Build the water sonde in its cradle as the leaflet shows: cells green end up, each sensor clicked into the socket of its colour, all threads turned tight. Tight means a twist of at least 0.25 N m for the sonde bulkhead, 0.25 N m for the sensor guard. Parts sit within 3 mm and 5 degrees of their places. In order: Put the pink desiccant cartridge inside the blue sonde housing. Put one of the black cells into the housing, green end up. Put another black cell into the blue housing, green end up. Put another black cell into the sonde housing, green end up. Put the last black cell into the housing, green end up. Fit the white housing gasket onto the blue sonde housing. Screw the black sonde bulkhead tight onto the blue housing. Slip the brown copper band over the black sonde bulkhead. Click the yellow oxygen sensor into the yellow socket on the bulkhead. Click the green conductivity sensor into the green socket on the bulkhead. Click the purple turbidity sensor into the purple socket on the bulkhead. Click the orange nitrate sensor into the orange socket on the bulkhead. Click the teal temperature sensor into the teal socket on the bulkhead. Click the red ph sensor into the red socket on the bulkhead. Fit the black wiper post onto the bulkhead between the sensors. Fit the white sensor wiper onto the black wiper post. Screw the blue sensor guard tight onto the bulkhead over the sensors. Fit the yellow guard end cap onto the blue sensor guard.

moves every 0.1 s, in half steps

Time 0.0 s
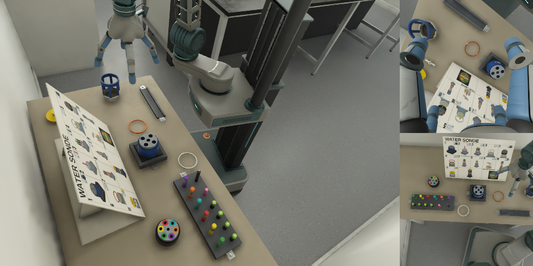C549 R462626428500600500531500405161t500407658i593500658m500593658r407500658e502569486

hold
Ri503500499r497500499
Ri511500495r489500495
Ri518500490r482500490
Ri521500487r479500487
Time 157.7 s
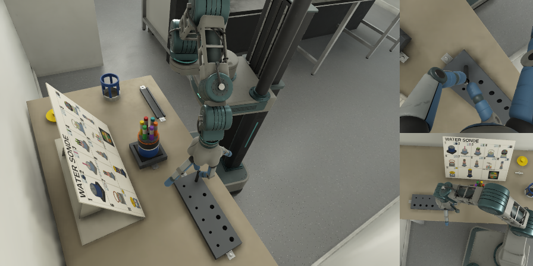C549 R530680364500600499555499416008t500487657i624500638m500513657r376500638e518570421

Rt500505500m500495500
Rt500503498m500495497
R500496500t500505497i497500503m500492495r501500501
R499472502t500507497i495500505m500489495r503500502
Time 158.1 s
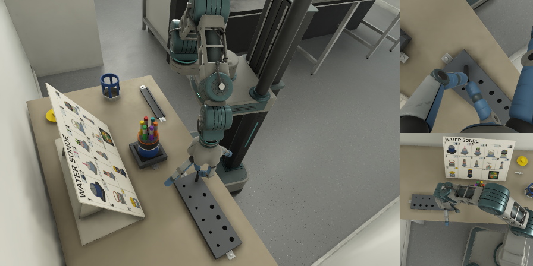C549 R530679365500600499555499416003t500489657i624500638m500511657r376500639e518570421

R496440502500498500500i494500505m500490496r503500503
R488420507500496500500t500507497i497500502r503500503
R476412515500494500500t500507496i498500501m500489494r506500505
R452408531502492501500t500508496i496500503m500487493r504500503
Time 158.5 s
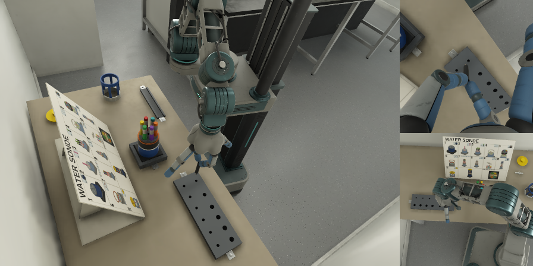C549 R527664366500600499557499418002t500491657i618500643m500511658r380500642e515563429

R428406544502490501500t500508496i495500504m500486492
R413410553500488500500t500509495m500485491r503500502
R409416555500486500500i495500504m500484490r506500504
R404424559502486501500t500510494i495500503m500483490r507500505
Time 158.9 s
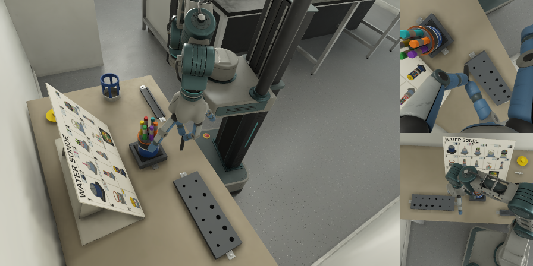C549 R510644377500600498564499423001t500491657i614500647m500510658r385500645e507556446

R403430558502486501500t500511493i495500503m500482489r506500504
R405442558502486501500t500512493m500481489r504500503
R412458555502488501500t500513493i497500502m500480488r504500502
R432486542502492501500t500513493i497500502m500479487r504500502
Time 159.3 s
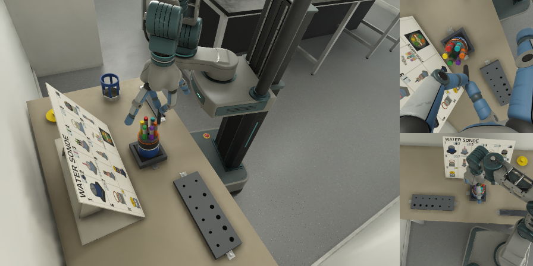C549 R490632389500600499572499430000t500491657i609500650m500510657r391500650e503554459

R454516527502496501500t500514492i497500502m500477486r504500502
R476552511i497500502m500476485r503500502
R493578503t500515491i497500502m500475484r503500502
R500576500
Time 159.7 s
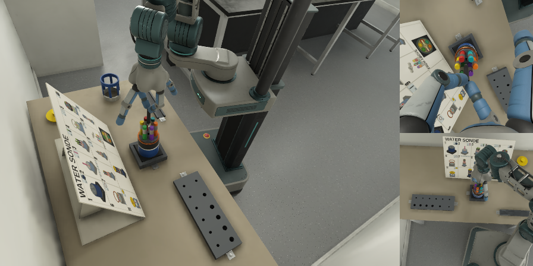C549 R483641392500600500573500432000t500491657i605500652m500510657r395500652e501555459

R500556500t500517490i496500502m500474482r503500502
R500530500t500517489m500473481r503500502
Rt500518489i496500502m500471480r504500502
hold
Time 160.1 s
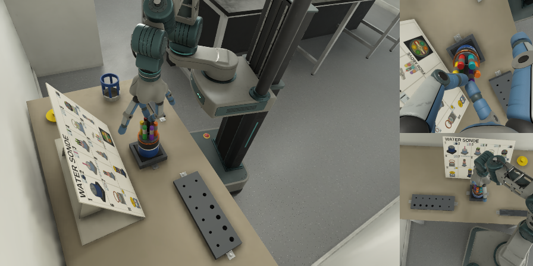C549 R483649392500600500573500432000t500491657i602500654m500510657r398500654e500556457

Rt500518489i497500502m500470479r503500501
R500500500
R502504501
R503510499r501500501
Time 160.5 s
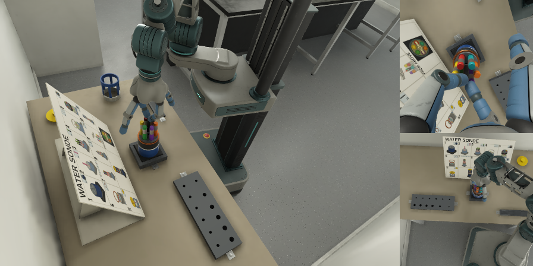C549 R484650392500600499573500431000t500491657i599500656m500510657r402500655e500556457

R503512499
R500510500
R500510500
R499510502
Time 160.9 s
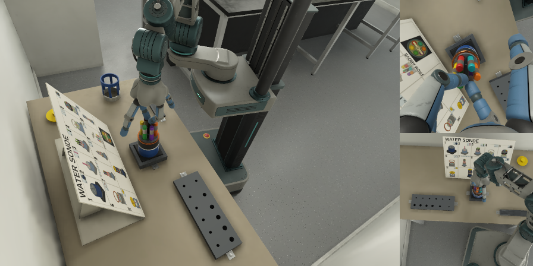C549 R484652392500600499573500431000t500491657i599500656m500510657r402500656e500556456

R499510502
R499506502
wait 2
Rt500522485i501500499m500465472
R500500500t500527481m500459464
R500502500t500528480i500500499m500458463
